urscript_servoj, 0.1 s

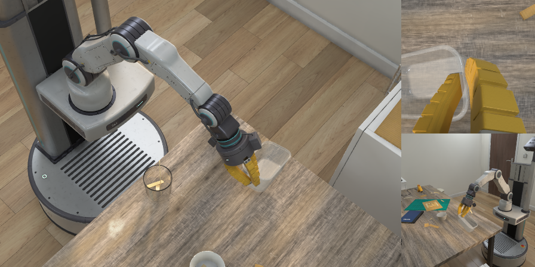R joints -4 34 79 31 -10, 676 48 122, 59 4 -81, 21 -97 10, 5. Torso joints 284. Camera 963 -541 1352, -34 41 -85, 74 67 4
servoj([-0.0767, 0.5954, 1.3763, 0.5424, -0.1723])
rq_move(242)
set_torso([0.284])

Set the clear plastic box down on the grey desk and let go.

servoj([-0.0720, 0.6437, 1.4618, 0.4090, -0.1696])
rq_move(255)
